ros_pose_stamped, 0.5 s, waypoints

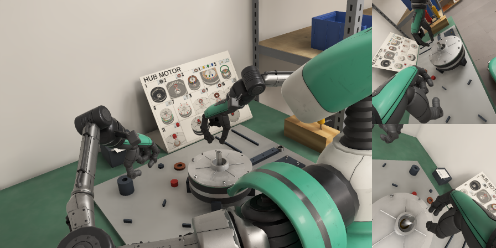R 515 -22 174, 3 1 -100, 87 49 4, 19, tips 15 30 125, 24 64 125, 7 64 125, -10 40 66, -21 39 60. L 485 237 191, -1 0 -100, -31 95 0, 16, tips 17 -25 106, 17 -69 108, 6 -44 74, -10 -40 66, -21 -39 60. Base. Camera -269 554 742, 76 -46 -46, -56 -83 -9
right_pose: {position: {x: 0.5153, y: -0.0216, z: 0.1742}, orientation: {x: 0.506, y: 0.863, z: 0.014, w: 0.011}}
right_gripper: {position: 0.0192}
right_thumb: {thumb_x: 0.0149, thumb_y: 0.0297, thumb_z: 0.1245}
right_index: {index_x: 0.0239, index_y: 0.0637, index_z: 0.1255}
right_middle: {middle_x: 0.0067, middle_y: 0.0640, middle_z: 0.1253}
right_ring: {ring_x: -0.0095, ring_y: 0.0403, ring_z: 0.0658}
right_little: {little_x: -0.0210, little_y: 0.0389, little_z: 0.0599}
left_pose: {position: {x: 0.4848, y: 0.2366, z: 0.1911}, orientation: {x: 0.155, y: -0.988, z: 0.001, w: 0.003}}
left_gripper: {position: 0.0159}
left_thumb: {thumb_x: 0.0172, thumb_y: -0.0252, thumb_z: 0.1064}
left_index: {index_x: 0.0170, index_y: -0.0686, index_z: 0.1077}
left_middle: {middle_x: 0.0060, middle_y: -0.0436, middle_z: 0.0739}
left_ring: {ring_x: -0.0096, ring_y: -0.0404, ring_z: 0.0662}
left_little: {little_x: -0.0211, little_y: -0.0387, little_z: 0.0598}
base: {forward: 0.0000, left: 0.0000, turn_left: 0.000}

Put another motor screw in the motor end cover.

right_pose: {position: {x: 0.4329, y: -0.1749, z: 0.1188}, orientation: {x: 0.445, y: 0.895, z: 0.015, w: 0.007}}
right_gripper: {position: 0.0193}
right_thumb: {thumb_x: 0.0149, thumb_y: 0.0305, thumb_z: 0.1244}
right_index: {index_x: 0.0239, index_y: 0.0636, index_z: 0.1255}
right_middle: {middle_x: 0.0067, middle_y: 0.0632, middle_z: 0.1252}
right_ring: {ring_x: -0.0096, ring_y: 0.0404, ring_z: 0.0658}
right_little: {little_x: -0.0208, little_y: 0.0388, little_z: 0.0599}
left_pose: {position: {x: 0.4847, y: 0.2364, z: 0.1913}, orientation: {x: 0.155, y: -0.988, z: 0.001, w: 0.003}}
left_gripper: {position: 0.0157}
left_thumb: {thumb_x: 0.0172, thumb_y: -0.0249, thumb_z: 0.1065}
left_index: {index_x: 0.0168, index_y: -0.0686, index_z: 0.1077}
left_middle: {middle_x: 0.0060, middle_y: -0.0437, middle_z: 0.0741}
left_ring: {ring_x: -0.0096, ring_y: -0.0405, ring_z: 0.0662}
left_little: {little_x: -0.0209, little_y: -0.0387, little_z: 0.0600}
base: {forward: 0.0000, left: 0.0001, turn_left: 0.000}
